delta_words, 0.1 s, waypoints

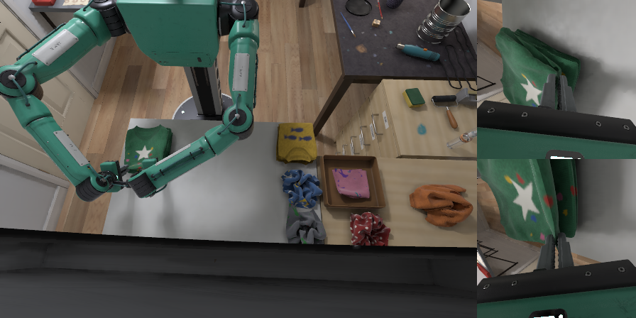R -476 890 315, 3 80 60, 5 60 -80, 6. L -341 889 325, -11 80 59, 5 59 -80, 5. Base. Camera 970, -1 93 37, 100 1 0

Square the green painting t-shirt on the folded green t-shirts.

R down 14 tipaway 1 close 2 L down 14 near 1 tipaway 1 close 2 B500499500
